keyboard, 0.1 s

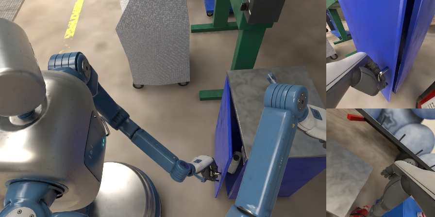R 396 766 397, 0 100 0, 100 0 2, 136, tips 21 -15 175, 30 148 177, 6 149 178, -18 150 173, -40 147 146. L 185 1350 467, 45 86 -25, -49 0 -87, 0, tips 22 -53 176, 29 -70 175, 6 -79 178, -18 -72 173, -39 -74 155. Camera 1711, -6 82 57, 100 7 0

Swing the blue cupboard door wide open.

L> a23 w6 e2 x1 thumb -1 -1 0 middle 0 2 0
